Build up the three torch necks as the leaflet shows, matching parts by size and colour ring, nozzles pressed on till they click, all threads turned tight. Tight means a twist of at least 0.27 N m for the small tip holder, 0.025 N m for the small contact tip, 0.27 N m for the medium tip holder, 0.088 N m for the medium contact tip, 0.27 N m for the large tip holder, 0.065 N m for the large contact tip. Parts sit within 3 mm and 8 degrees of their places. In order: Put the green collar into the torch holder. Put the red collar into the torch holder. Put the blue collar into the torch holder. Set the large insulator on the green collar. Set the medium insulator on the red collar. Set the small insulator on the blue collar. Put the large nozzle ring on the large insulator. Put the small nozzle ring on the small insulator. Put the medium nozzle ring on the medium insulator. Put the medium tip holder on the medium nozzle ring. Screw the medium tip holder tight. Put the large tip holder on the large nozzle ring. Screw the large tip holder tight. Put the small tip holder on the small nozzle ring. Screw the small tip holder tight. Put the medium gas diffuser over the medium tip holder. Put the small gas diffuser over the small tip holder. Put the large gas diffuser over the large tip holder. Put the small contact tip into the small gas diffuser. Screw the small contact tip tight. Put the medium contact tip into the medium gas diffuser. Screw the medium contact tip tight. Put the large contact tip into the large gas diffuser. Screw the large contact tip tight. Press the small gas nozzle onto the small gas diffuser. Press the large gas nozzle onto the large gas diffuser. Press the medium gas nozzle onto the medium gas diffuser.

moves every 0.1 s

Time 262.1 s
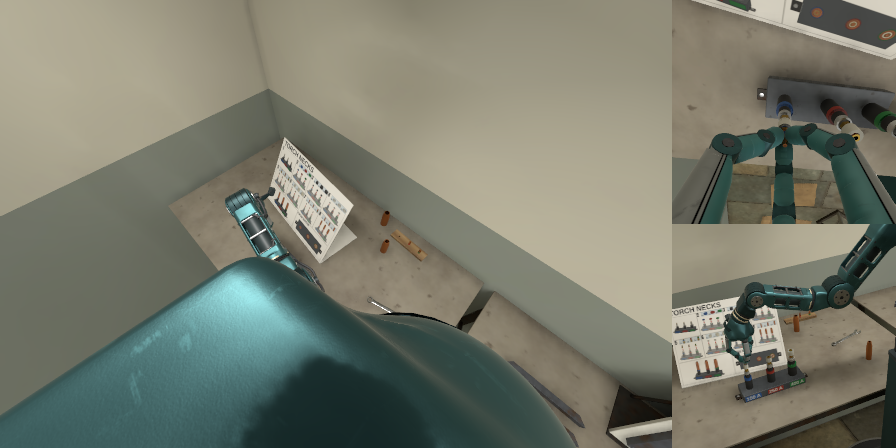C558 R434677355499600499537499407002t500491651i509505652m493504652e478629286

R501497500i491493494
R500493500i491493494
Ri491493494
R500497500t501507497i491493494
Ri491493494
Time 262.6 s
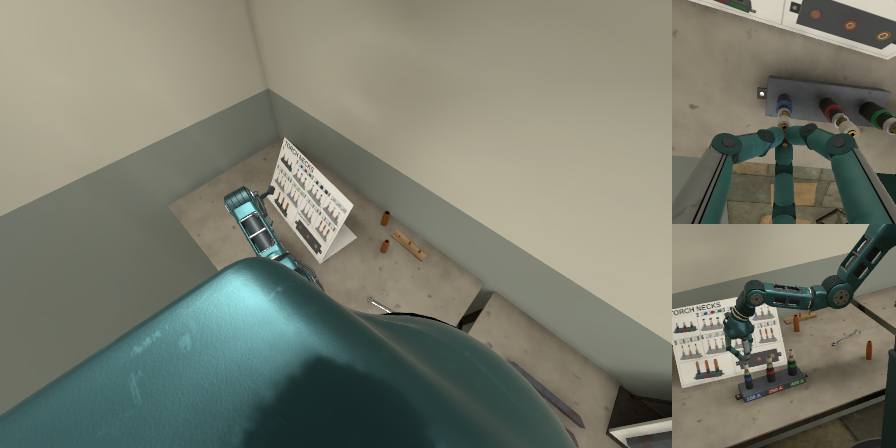C558 R434675355499600499537499407002t500491652i509505651m493504652e478628285

Ri491493494
R500500500i491493495
R500502500i491493494
R500505500499500500500i491492494
R500506499i491492494
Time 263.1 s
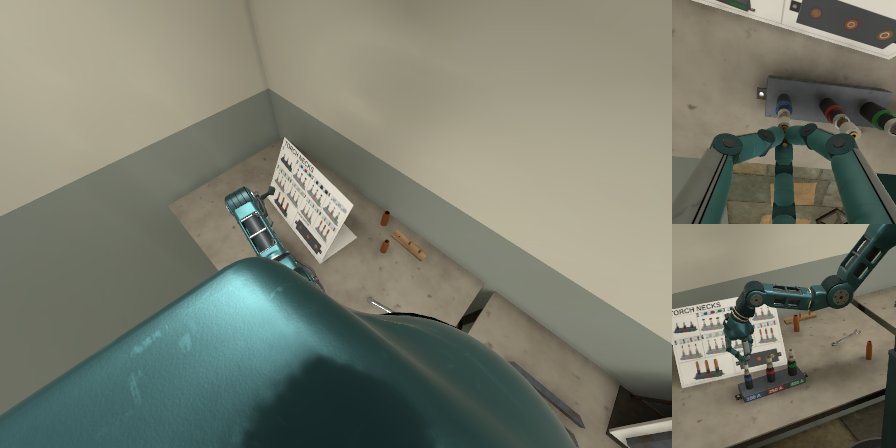C558 R434677355499600498537498407002t500491652i509505652m493504652e478628286

R500504500i491492494
R500503500i491492494
Ri491492494
Ri491492494
Ri491492494
R501500501500501500500i491492494
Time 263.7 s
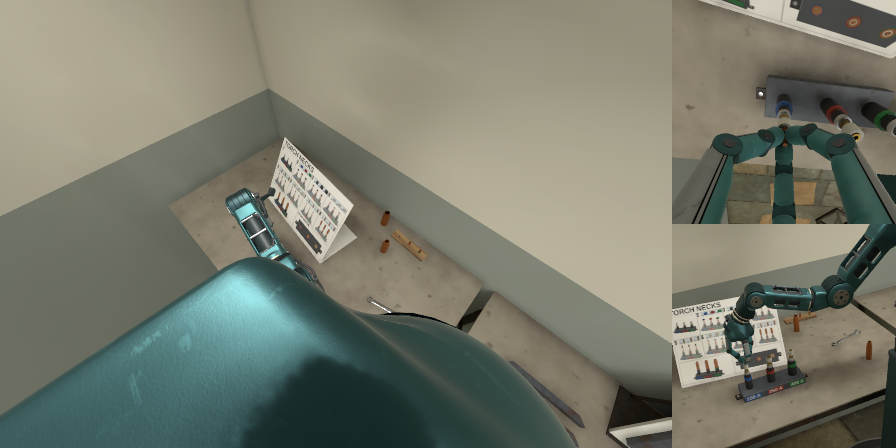C558 R434678355499600498537498407002t500491652i509505652m493504652e478628286

R501500501499508500500i491492494
R501500501497517499500i491492494
R501500501495528499500i491492494
R501500501494537499500i491492494
R501500501492546500500i491492494
